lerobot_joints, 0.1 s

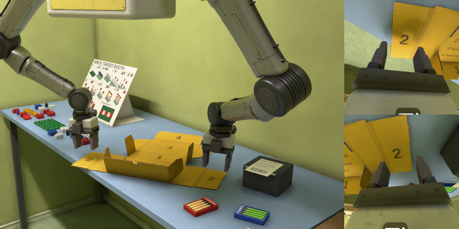R joints 9 36 -62 98 29 -68 42, 276 -181 60, -1 7 -100, 24 -97 -7, 60. L joints -13 52 -53 107 21 -53 70, 157 295 60, 2 -7 -100, 24 -97 7, 59. Torso joints 721. Base. Camera -772 -730 556, 79 55 -27, 57 -82 1
{"right_j1.pos": 9.0, "right_j2.pos": 36.5, "right_j3.pos": -62.4, "right_j4.pos": 97.9, "right_j5.pos": 28.9, "right_j6.pos": -67.6, "right_j7.pos": 41.7, "right_grip.pos": 64, "left_j1.pos": -12.9, "left_j2.pos": 52.4, "left_j3.pos": -53.2, "left_j4.pos": 107.4, "left_j5.pos": 21.2, "left_j6.pos": -53.5, "left_j7.pos": 69.5, "left_grip.pos": 63, "t1.pos": 721.2, "forward.pos": 0.0, "left.pos": 0.0, "turn_left.pos": 0.0}

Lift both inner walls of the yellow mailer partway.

{"right_j1.pos": 9.0, "right_j2.pos": 36.3, "right_j3.pos": -62.4, "right_j4.pos": 97.6, "right_j5.pos": 28.8, "right_j6.pos": -67.5, "right_j7.pos": 41.7, "right_grip.pos": 64, "left_j1.pos": -12.9, "left_j2.pos": 52.2, "left_j3.pos": -53.2, "left_j4.pos": 107.1, "left_j5.pos": 21.1, "left_j6.pos": -53.5, "left_j7.pos": 69.5, "left_grip.pos": 63, "t1.pos": 721.1, "forward.pos": -0.1, "left.pos": -0.1, "turn_left.pos": 0.0}
